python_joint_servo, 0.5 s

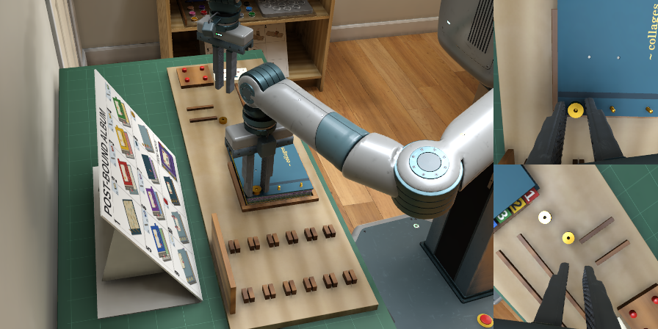R joints 78 44 -83 103 -98 91 18, 604 -247 105, 0 0 -100, 64 -77 0, 20. L joints 71 23 -78 91 -107 94 160, 632 83 64, 0 -1 -100, -100 -8 0, 27. Torso joints 753. Base. Camera 959 926 924, -25 -71 -66, -95 31 3
right.servo_j([1.364, 0.773, -1.441, 1.796, -1.718, 1.585, 0.313])
right.gripper.move(0.020)
left.servo_j([1.248, 0.402, -1.354, 1.586, -1.868, 1.649, 2.785])
left.gripper.move(0.027)
torso.move(0.753)
base.move(0.000, 0.000, 0.000)

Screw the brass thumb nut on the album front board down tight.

left.servo_j([1.243, 0.396, -1.347, 1.580, -1.873, 1.661, 2.887])
left.gripper.move(0.000)
